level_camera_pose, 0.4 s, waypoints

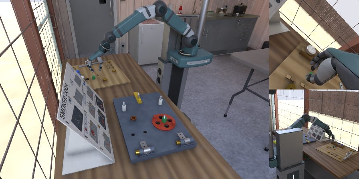R -255 482 1015, 0 100 0, -96 0 -27, 30, tips 16 25 124, 24 70 126, 6 69 125. Base. Camera 581, 1 53 85, 100 -1 0
R436620504500600500404500473030t500500500i500500500m500500500 B500500500

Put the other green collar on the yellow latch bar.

R428624513500600500403500478029
